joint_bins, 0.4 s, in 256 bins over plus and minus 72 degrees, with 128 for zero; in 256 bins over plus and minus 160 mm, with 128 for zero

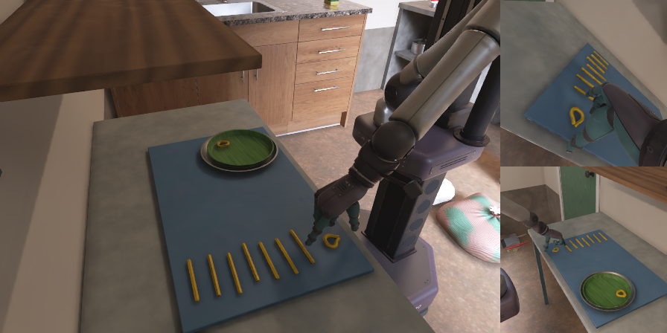R joints -81 37 -53 118 17 10 31, 462 222 38, 0 0 -100, 100 -10 0, 71, tips 15 -12 123, 15 105 124, 7 43 74, -10 40 66, -21 39 60. Torso joints 554. Base. Camera 842 590 586, -36 -73 -59, -90 44 -1

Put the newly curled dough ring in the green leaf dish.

131 129 130 126 128 128 128 116 128 140 127 128 109 118 128 128 128 128 128 128 128 128 128 128 128 128 128
